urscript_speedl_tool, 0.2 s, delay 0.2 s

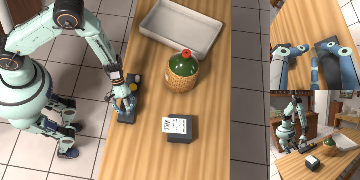R -38 1294 606, 24 78 -57, -29 62 73, 35, tips 0 -24 145, 23 11 146, -24 12 146. Base. Camera 1381, 0 87 49, 100 0 0

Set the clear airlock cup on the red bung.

speedl(in_tool([0.000, -0.014, -0.017, 0.00, 0.00, 0.00]), a=5)
rq_move(188)
set_thumb([0.000, 0.000, 0.000])
set_index([-0.003, 0.006, 0.005])
set_middle([0.005, 0.005, 0.003])
set_base([0.000, 0.000, 0.00])
